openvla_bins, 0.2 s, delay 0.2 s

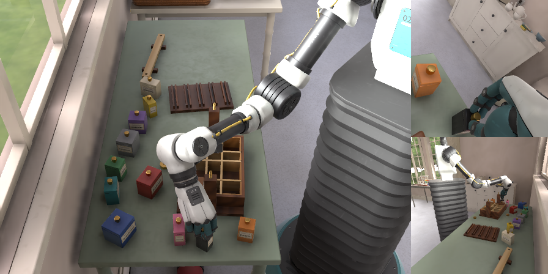R -3 229 1128, 2 74 67, 47 59 -66, 10, tips 15 33 124, 24 58 126, 6 57 125, -10 40 66, -21 38 59. Base. Camera 1030, 0 -71 -70

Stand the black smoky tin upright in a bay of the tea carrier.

128 125 125 128 128 128 0 128 131 127 128 127 128 128 127 128 128 128 126 128 129 126 128 128 128
